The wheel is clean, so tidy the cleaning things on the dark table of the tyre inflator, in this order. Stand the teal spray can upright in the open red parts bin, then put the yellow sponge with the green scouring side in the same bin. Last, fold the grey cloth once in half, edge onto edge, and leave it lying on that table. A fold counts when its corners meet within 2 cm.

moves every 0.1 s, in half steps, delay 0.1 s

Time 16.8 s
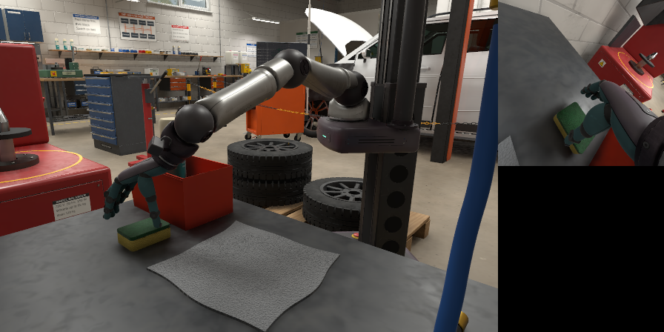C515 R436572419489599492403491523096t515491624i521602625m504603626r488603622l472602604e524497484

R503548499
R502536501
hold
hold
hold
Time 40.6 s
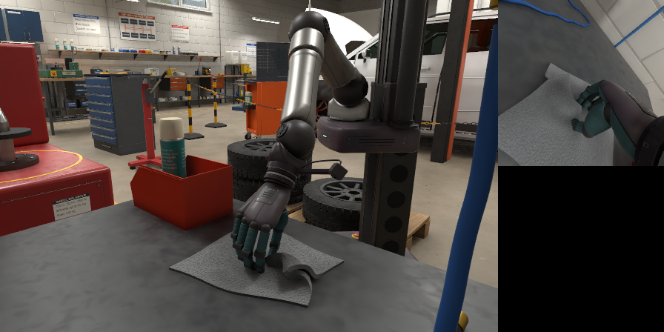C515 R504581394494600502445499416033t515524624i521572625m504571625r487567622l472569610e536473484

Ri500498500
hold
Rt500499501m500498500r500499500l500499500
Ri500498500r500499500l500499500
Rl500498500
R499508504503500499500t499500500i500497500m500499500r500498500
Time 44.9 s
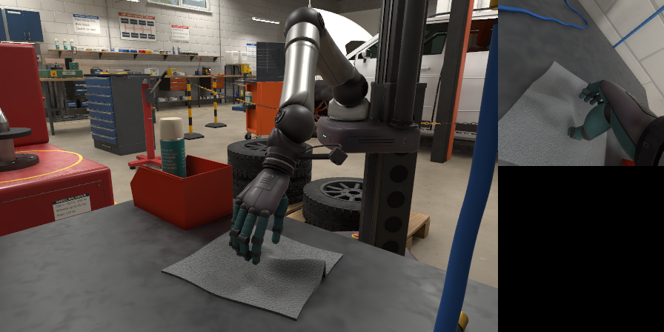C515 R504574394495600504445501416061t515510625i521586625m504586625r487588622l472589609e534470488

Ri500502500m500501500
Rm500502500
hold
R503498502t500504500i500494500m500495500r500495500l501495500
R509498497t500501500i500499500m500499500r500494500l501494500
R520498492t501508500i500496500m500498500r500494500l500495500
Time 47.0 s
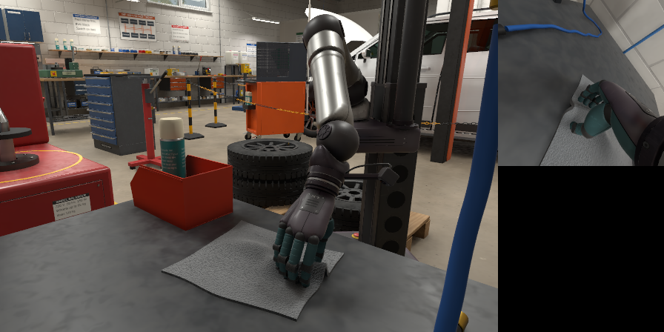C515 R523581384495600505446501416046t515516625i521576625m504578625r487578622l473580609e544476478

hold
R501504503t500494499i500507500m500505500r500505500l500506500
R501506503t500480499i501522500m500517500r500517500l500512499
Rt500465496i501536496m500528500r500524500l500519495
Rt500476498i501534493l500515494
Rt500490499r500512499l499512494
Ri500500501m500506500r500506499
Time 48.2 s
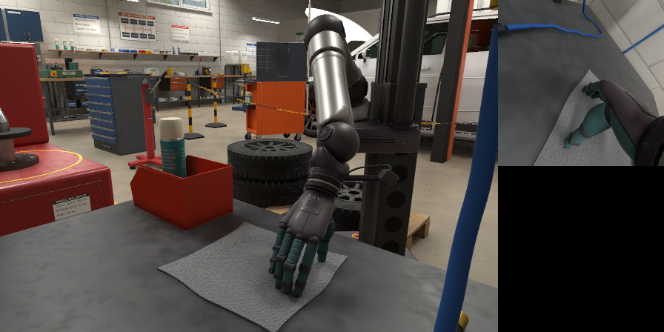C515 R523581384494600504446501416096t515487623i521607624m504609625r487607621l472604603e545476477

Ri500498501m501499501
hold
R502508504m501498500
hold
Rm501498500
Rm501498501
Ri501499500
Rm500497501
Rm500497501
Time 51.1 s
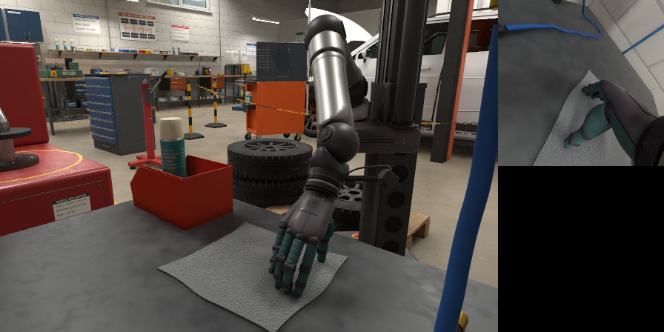C515 R523581383494600504446500416096t515487623i521607624m504607625r487607621l472604603e545476477

R488474514502502497500t500518502i500487502m500487500r500487500l500490505
R472462520501506498500t500516501i500488501m500489500r500488500l500490505
R442466535500510500500t500506500i500490499m500489499r500489500l500496502
R420480545500512500500t500503500i500493499m500495500r500495500l501496502
R410492550500512500500i500496500m500495500r500496500
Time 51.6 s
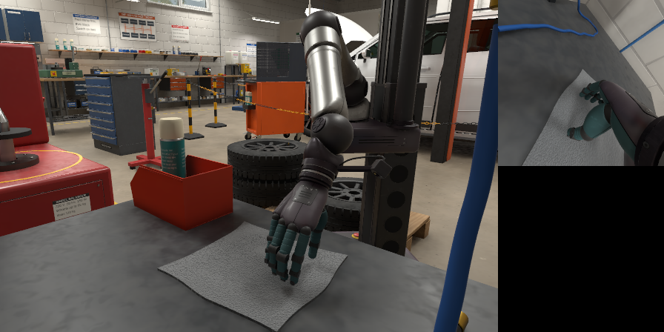C515 R517576387495600505443501418072t515504625i521591625m504591625r487591621l472594608e540472482

R418498545499512502500t500507500i500499500m500499500e471494524
R439500536t500515500i500496501m500497500e483496515
R459500525499506502500t500503500i500497500m500499500
R477498516t500495500i500500499
Ri500502500
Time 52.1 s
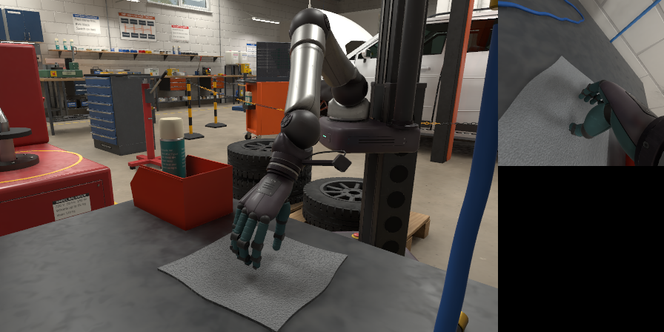C515 R503576394495600505438501421058t515513625i521585626m504588625r487589621l473591609e536471485

Ri500502500
hold
hold
R502508501
R500516500500498500500
R500524500
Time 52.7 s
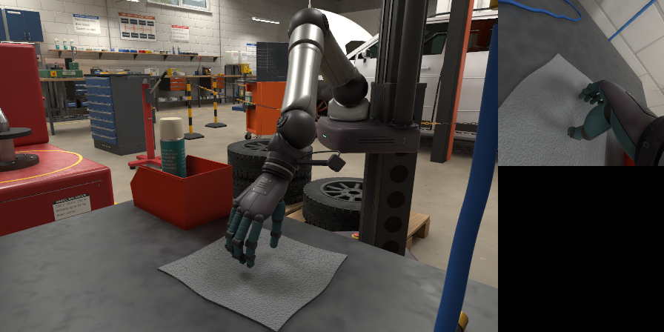C515 R503577395495600505438501422066t515506625i521587625m504588625r487589621l473591609e536472485

R499526502
R501520503499498502500
hold
hold
hold
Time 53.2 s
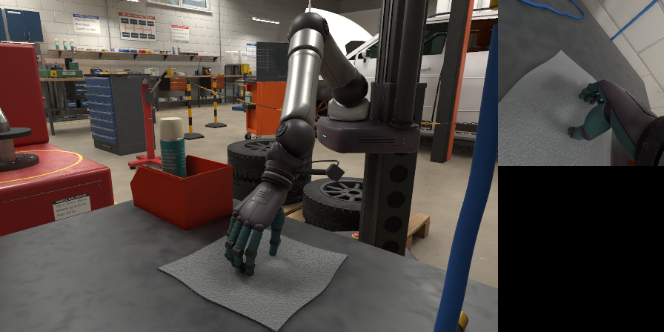C515 R502581395494600504439500421066t515506625i521587625m504588625r487589621l473591609e536473484

hold
Rt500499499
R502504501
R501506503i500501500
R501508503
R503508502501500498500t500507500i500495500m500495500r500495500l500494501
R506508502
R507508500m500495500r500495500l500495500
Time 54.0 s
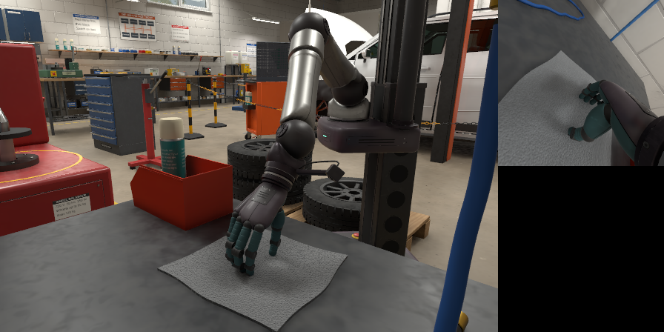C515 R502581395494600504439499421063t515508624i521586625m504585625r487586621l473587609e536474484

R506510502t501506501i500495500m500495500r500495500l500496500
R506510502i501494500m500495500r500495500l500496500
Rt501505500m500495500r500495500l500496500
Ri500495500m500495500r500495500l500496500
R505510503i500495500m500495500r500495500l500496500
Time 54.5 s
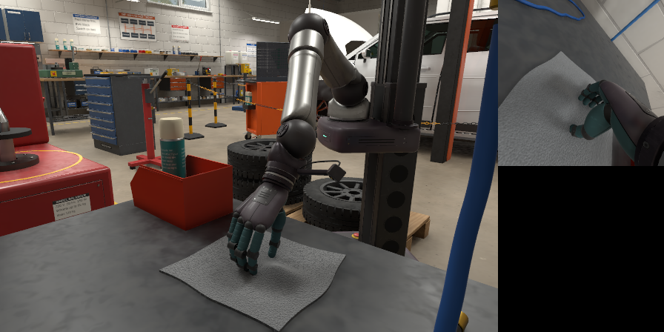C515 R503581394495600504439500421051t514513624i521581625m504577625r488578621l473579609e536474484

R505510503t501505500m500495500r500495500l500496500
R505510503i500495500m500495500r500495500l500496500
R505510503t501505500m500495500r500495500l500496500
Rt501505500i501495500m500495500r500495500l500496500
R505510503t502505500i501499500m500495500r500495500l500496500
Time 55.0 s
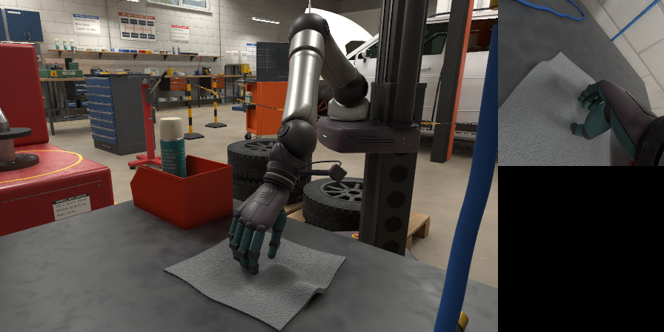C515 R503581394494600504439500421042t514516624i520578625m504569625r488570621l473573609e536474484

Rt501505500i501501500m500495500r500495500l500496500
R505512503t501500500m500495500r500495500l500495500
R505510503m500495500r500495500l500495500
Rt502500500m500495500r500495500l500495500
Rm500495500r500495500l500494500
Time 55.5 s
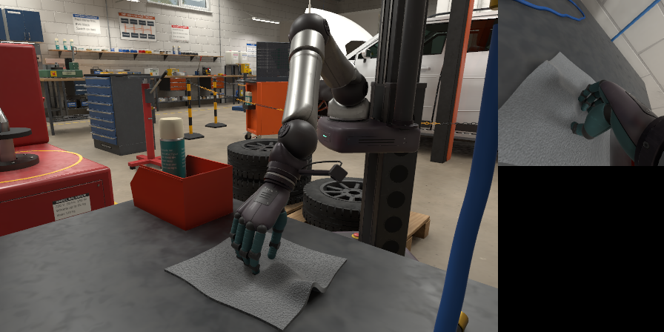C515 R503581394494600504439500421038t513517624i521579625m504562626r488563622l472566609e536474483

Rm500494500r500495500l500494500
Rm500494500r500495500l500494500
Rm500494500r500495500l500494500
Rm500494499r500495500l500494500
Rm500494499r500495500l500494500
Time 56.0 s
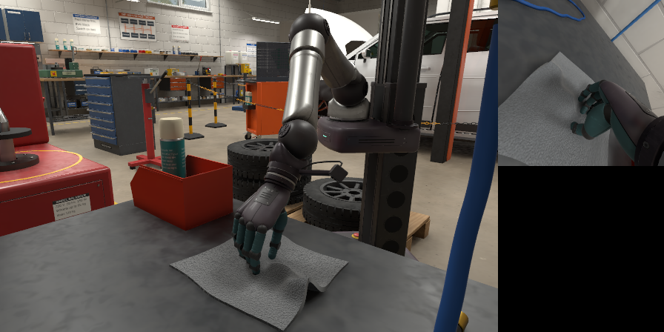C515 R504581394494600504439500421035t514516624i521578625m504554626r487554622l472556610e536474483

Rm500494499r500495500l500494500
Rm500495500r500495500l500495500
Rt502508500i500497501m500500499r500508500l500507500
Rt502517498i500493500m500499499l501510499
Rt503525495i500488499m500497498r500508500
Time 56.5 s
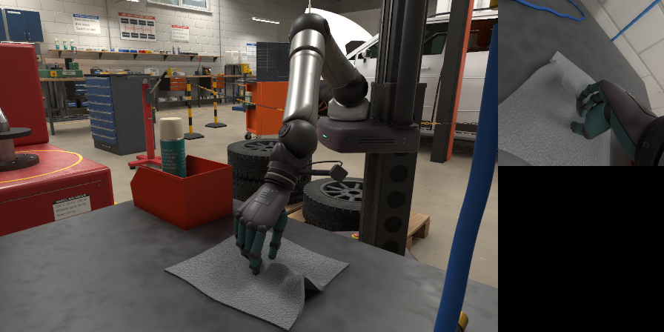C515 R504581394494600504439499421025t515523624i521578625m504548624r487556622l472557609e536474483

Rt502522494i500487498m500494498r500501500l500502500
R504510505t501515495i500488498m501494498r500497500l500497500
Rt501509498i500491499r500496500l500495500
Rr500496500
Ri500494499r500497500l500497500
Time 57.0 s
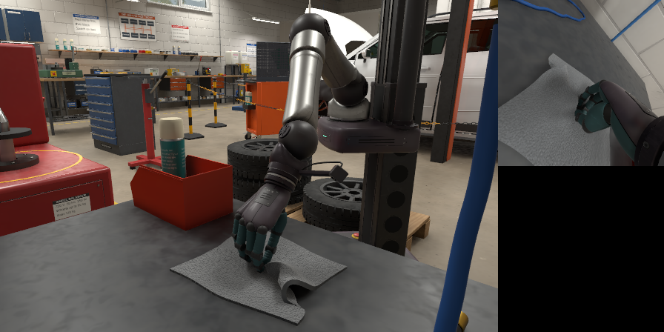C515 R504581393494600504439499421000t517542620i521566624m505544623r487554622l472556609e536474483

Rt500507498i500493499r500497500l500497500
Rr500497500
Rt500507498i500492499l500498500
Rt500508497i500492498r500498500
Rl500499500
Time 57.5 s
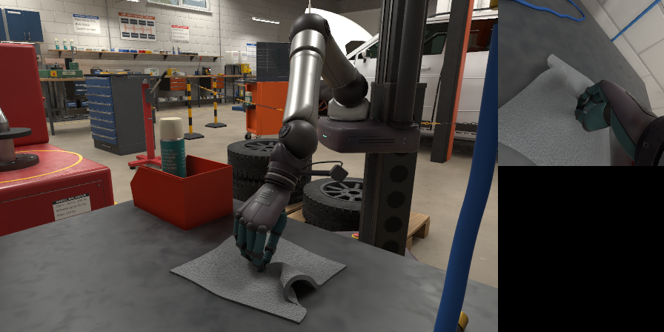C515 R504581393494600504439499421000t517543621i521565625m505543623r487550622l472552609e536474483

hold
hold
hold
R501510506501500498500
R501508506501500496500
R501508506499500494500t500505498i500494499m499500500r500502500l500502501
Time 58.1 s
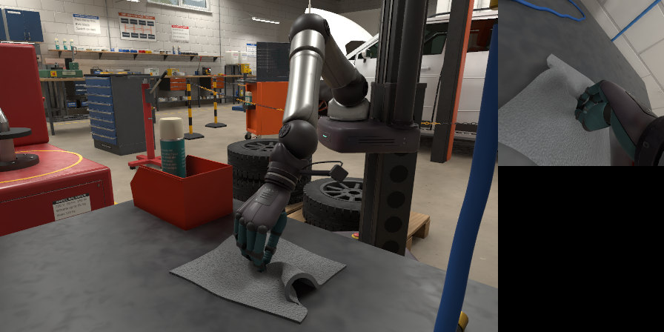C515 R504581393495600504439500421000t517543620i521565624m505543623r487550622l472552609e536474484

Rt498489503i500506501m498518504r499517503l495515503
Rt498465505i500523502m498538505r498536502l498535501
R504510505t498454504i500532501m498547502r500538500l500537497
Rt499457500i500531499m501538499r502525498l503525495
Rt500469496i500522497m502532496r502515497l502514495
